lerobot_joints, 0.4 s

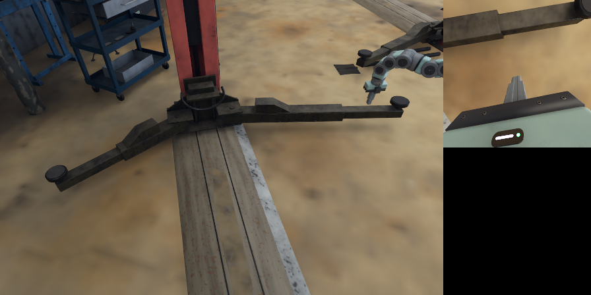R joints -46 -4 -7 27 -19 -31 43, 325 212 371, 12 -4 -99, -3 -100 3, 0. Torso joints 77. Base. Camera -1120 1162 1434, 73 -2 -68, -7 -100 -5
{"j1.pos": -46.0, "j2.pos": -4.0, "j3.pos": -6.6, "j4.pos": 27.3, "j5.pos": -18.9, "j6.pos": -31.0, "j7.pos": 42.8, "grip.pos": 0, "t1.pos": 77.4, "forward.pos": 0.0, "left.pos": 0.0, "turn_left.pos": 0.0}

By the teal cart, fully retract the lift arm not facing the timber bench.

{"j1.pos": -35.2, "j2.pos": -6.1, "j3.pos": -1.0, "j4.pos": 28.7, "j5.pos": -10.8, "j6.pos": -30.1, "j7.pos": 36.4, "grip.pos": 0, "t1.pos": 77.5, "forward.pos": -0.2, "left.pos": 0.0, "turn_left.pos": 0.0}
